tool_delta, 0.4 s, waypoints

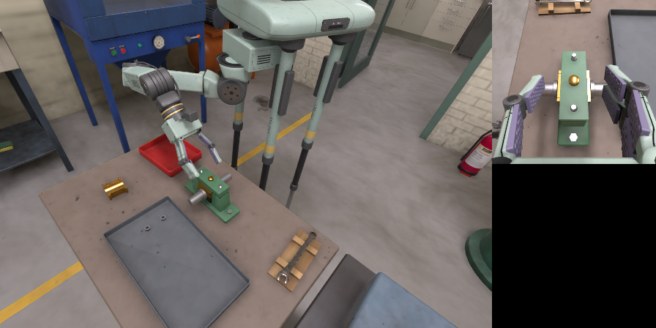R -71 493 506, 54 67 -51, -68 0 -73, 72. Base. Camera 620, 6 69 73, 100 -8 0

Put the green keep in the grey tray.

R468500530 B500500500
